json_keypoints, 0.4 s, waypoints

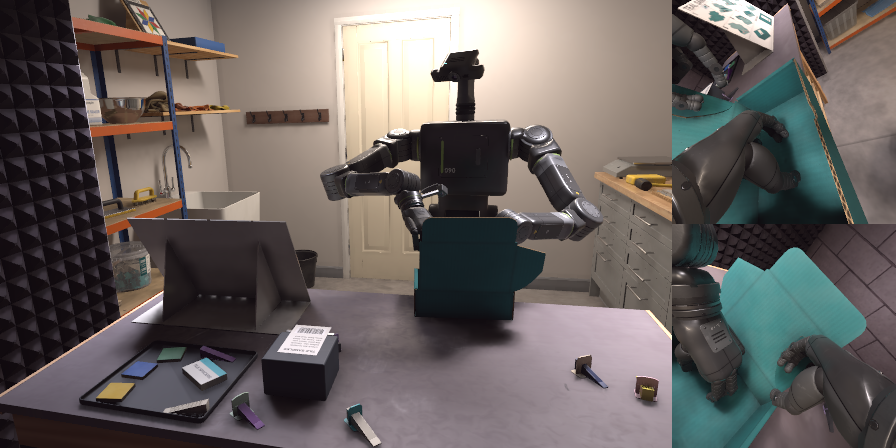R 583 -42 1039, 15 10 -98, 82 55 18, 35, tips 15 21 124, 24 73 126, 6 69 124, -10 40 66, -22 39 60. L 515 38 917, 1 0 -100, -36 93 -1, 55, tips 15 -13 124, 24 -83 126, 7 -83 125, -10 -40 66, -21 -39 59. Base. Camera 1679 75 1414, -92 -30 -24, -30 95 -4
{"right": {"points": [565.6, -53.3, 1156.9, 560.8, -56.7, 1033.9, 605.6, -26.7, 1043.5], "thumb": [14.9, 21.2, 123.8], "index": [23.6, 73.0, 125.9], "middle": [6.1, 69.0, 124.3], "ring": [-9.7, 40.2, 66.0], "little": [-21.6, 39.1, 59.7]}, "left": {"points": [513.8, 38.4, 1037.4, 501.6, 72.8, 917.1, 528.6, 2.9, 917.7], "thumb": [15.2, -12.8, 124.3], "index": [23.6, -83.0, 125.8], "middle": [6.6, -82.6, 125.4], "ring": [-9.9, -40.0, 65.8], "little": [-21.5, -39.2, 59.2]}, "base": [0.0, 0.0, 0.000]}

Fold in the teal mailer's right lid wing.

{"right": {"points": [547.3, -78.3, 1156.4, 541.7, -83.6, 1033.2, 582.9, -43.8, 1043.4], "thumb": [14.8, 21.8, 124.2], "index": [23.6, 72.9, 125.9], "middle": [6.1, 76.4, 125.9], "ring": [-9.7, 40.2, 65.4], "little": [-21.3, 38.4, 59.7]}, "left": {"points": [511.0, 39.3, 1022.3, 497.8, 73.8, 902.1, 524.5, 3.7, 902.4], "thumb": [18.2, -14.6, 125.2], "index": [24.4, -83.7, 126.0], "middle": [5.6, -84.2, 126.2], "ring": [-9.9, -40.2, 65.6], "little": [-21.1, -39.3, 59.1]}}
